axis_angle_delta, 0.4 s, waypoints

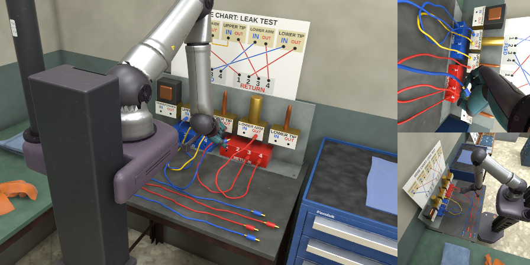R 505 -95 164, 50 -51 -70, 69 72 -2, 3, tips 18 33 106, 18 59 108, 7 45 62, -10 43 55, -22 42 50. Base. Camera -553 -469 802, 80 36 -47, 44 -90 5

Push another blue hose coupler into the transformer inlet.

position: 3.5 11.6 0.0; rotation: 0.07 0.10 0.99 13.4; gripper: 0.0; thumb: 0.0 0.4 -0.3; index: 0.1 -0.8 -0.4; middle: 0.0 0.0 0.0; ring: 0.0 0.0 0.1; little: 0.0 0.0 0.0
